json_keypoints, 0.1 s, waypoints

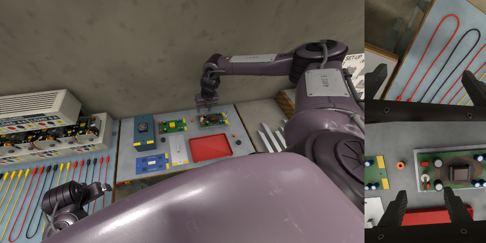R 488 -321 139, 0 0 -100, -23 -97 0, 53. L 278 289 132, 10 15 -98, -18 97 13, 110. Base. Camera 117 -28 747, 49 -21 -85, -39 -92 0
{"right": {"points": [487.9, -321.0, 259.1, 496.6, -285.2, 139.2, 479.9, -356.6, 139.1]}, "left": {"points": [265.4, 270.8, 250.2, 266.1, 352.7, 141.0, 289.6, 226.0, 123.5]}, "base": [0.0, 0.0, 0.000]}

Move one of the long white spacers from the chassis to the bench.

{"right": {"points": [487.8, -320.8, 206.5, 494.5, -293.9, 86.5, 481.8, -347.8, 86.5]}, "left": {"points": [265.7, 271.0, 249.9, 266.4, 352.7, 140.6, 290.0, 226.1, 123.3]}, "base": [-0.6, -0.4, 0.000]}
